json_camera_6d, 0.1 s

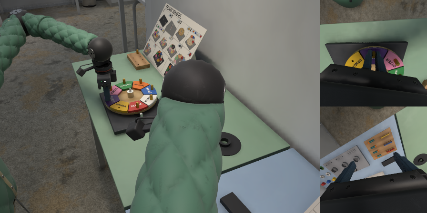R 46 145 504, 1 80 60, -15 -59 79, 110. L -213 -42 1117, 1 80 60, -12 -60 79, 11. Base. Camera 706, -1 -80 -60
{"right": {"position": [0.046, 0.145, 0.504], "rotation": [-0.988, 0.097, -0.119, -0.154, -0.592, 0.791], "gripper": 0.110}, "left": {"position": [-0.213, -0.042, 1.117], "rotation": [-0.992, 0.083, -0.091, -0.123, -0.595, 0.794], "gripper": 0.011}, "base": [0.000, 0.000, 0.000]}

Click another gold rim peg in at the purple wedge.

{"right": {"position": [0.047, 0.145, 0.504], "rotation": [-0.988, 0.097, -0.119, -0.154, -0.593, 0.790], "gripper": 0.110}, "left": {"position": [-0.213, -0.041, 1.118], "rotation": [-0.992, 0.082, -0.092, -0.123, -0.596, 0.794], "gripper": 0.028}, "base": [0.000, 0.000, 0.000]}
